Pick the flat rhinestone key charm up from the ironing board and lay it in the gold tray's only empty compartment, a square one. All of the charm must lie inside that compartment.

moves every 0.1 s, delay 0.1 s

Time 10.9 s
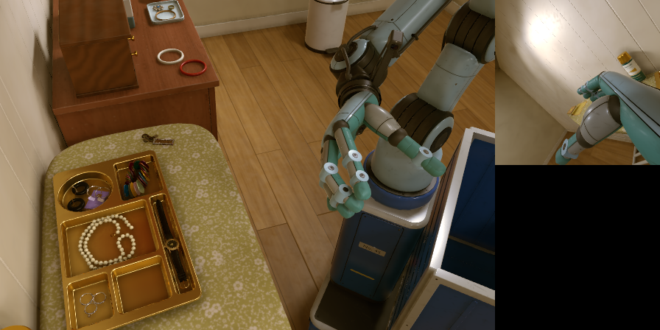C546 R549600337545513412413484453114t518487647i525624648m505625649r485625645l467623622e628555461

hold
Rm500498500
Ri497500500m500477498r500488501l500497501
Ri495500500m500448482r500451492l502474508
Ri494500499m502436454r502430465l507437495
Rm503455450r503442437l509429462
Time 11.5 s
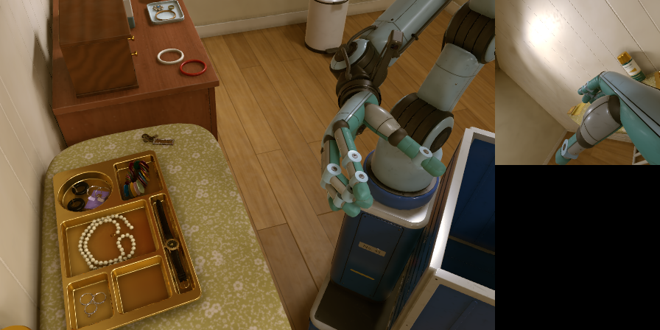C546 R549600337545513412413484453105t518487647i522624648m504597645r485605645l467615626e628555461

Ri498502499m502482465r503473449l506455446
Rm501496486r501495475l501488458
Rm500498492l500500484
R500500500i499500500m500500494r500501495l500501493
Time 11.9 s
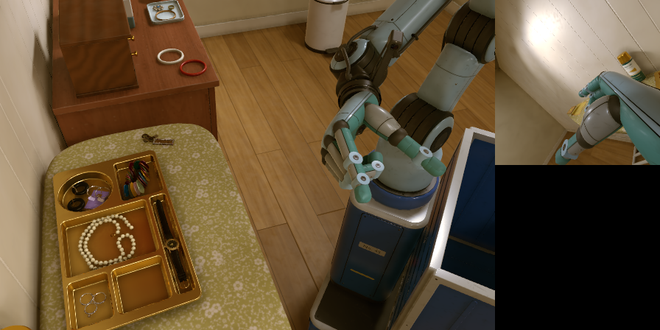C546 R549600337545513412413484453082t518487647i518621649m507552594r488547584l475545578e628555461

R496501504501500502500t500503501i500496500m500500496
R490502509503500505500t500507501i500493500
R482504517505500509500t500510501i500491500
R474506525507500513500t500511500i500490500
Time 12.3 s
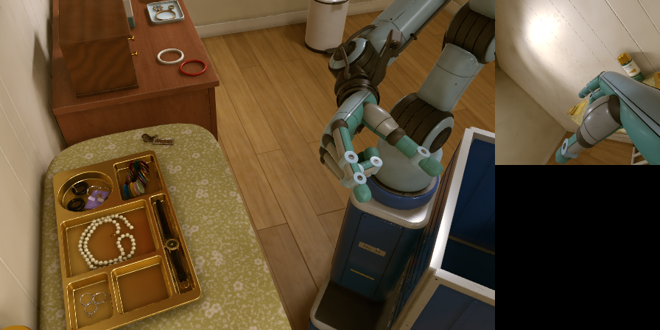C546 R548600338545514412414483453076t518490648i518616649m507552588r488548579l474546571e628555460

R467508532509500517500t500510500i500495500
R461509537511499520500t500510500i500495500
R458510540513498521500t500505500i500496500
R457511541513498522500t500504500
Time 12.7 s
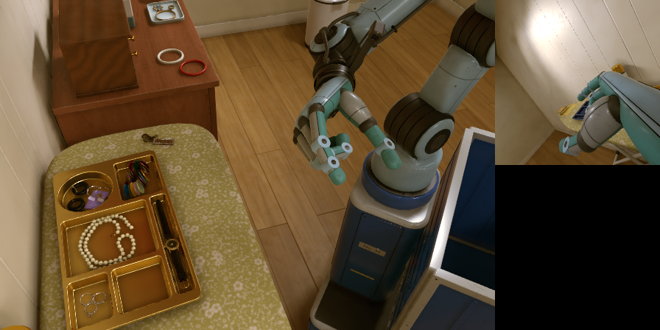C546 R539603347542529414417473451058t518504648i518607649m507552588r488548579l474546571e628554455

R457511542514497522500t500505500i500494500r500500499
R456512542514496522500t500518499i501482499m500500497r500500497l501501497
R456513542514496522500t499500500i500499500m500500501r500500499l501500500
R456513541514495522500t500495500i500506500m500500501r500500501
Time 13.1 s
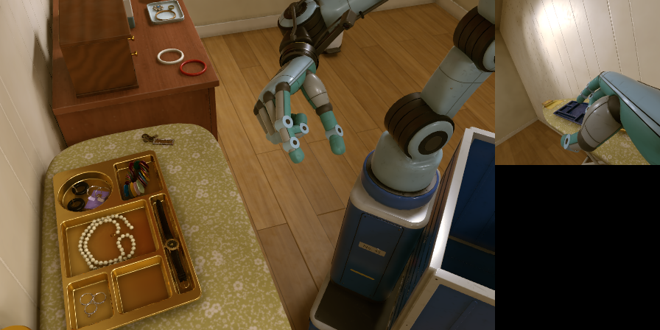C546 R525607360534551421427462444044t518513648i518597649m507552587r488548578l474546570e623553449

R457513541514495521500
R457514541515494521500
R457514541515494520500
R457515540516494520500
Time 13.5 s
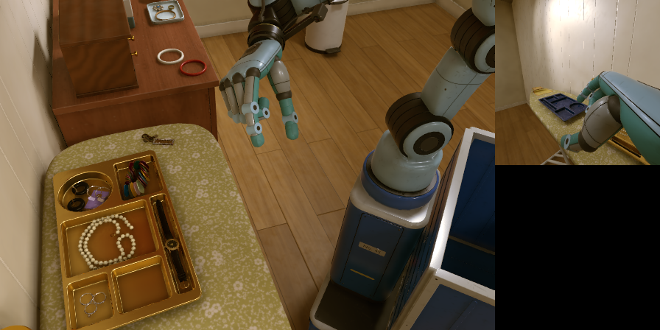C546 R511612374524569432440455434051t518508648i518602649m507552588r488548579l475546571e613552445

R457515540516493520500
R457516540516493519500
R457516540516492519500
R458517540517492518500
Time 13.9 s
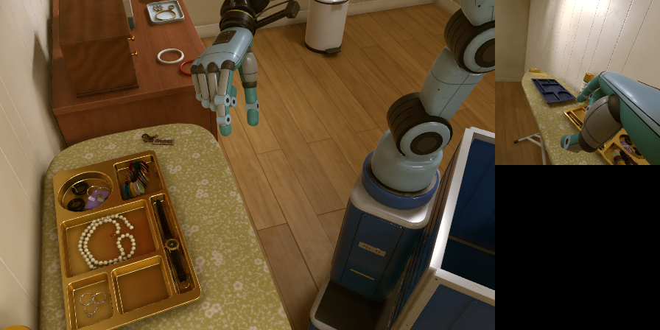C546 R496618388512583446455456422051t518508648i518603649m507552588r488548579l475546571e603552445

R458517540517492518500
R458518540518492518500
R457519540518492517500
R458520539519492517500
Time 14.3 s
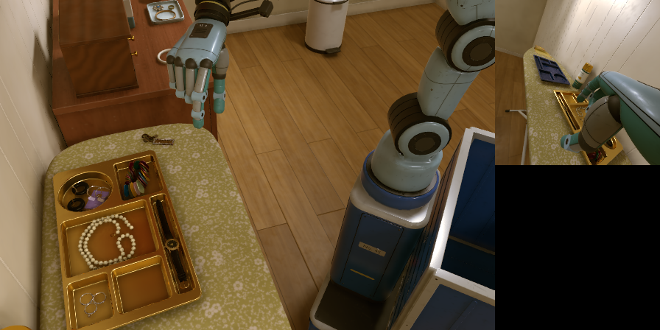C546 R482624401498593462470464412051t518508648i518603649m507552588r488548579l475546571e592552445

R458521539519492516500
R460521538518492515500
R463520534517492513500
R468518530515493511500
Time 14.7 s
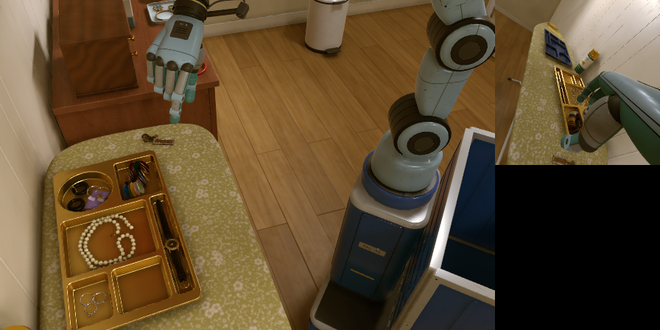C546 R470630413485597478483476404051t518508648i518603649m507552588r488548579l475546571e582554447

R475515524513495509500
R481512519510496507500
R487508512507497505500
hold
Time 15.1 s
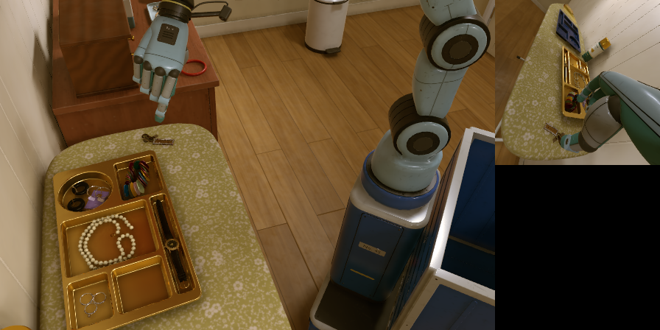C546 R458636424474596493493491401051t518508648i518603649m507552588r488548579l475546571e576555448

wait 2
R500500500
hold
R500501501
R499503502501501497500
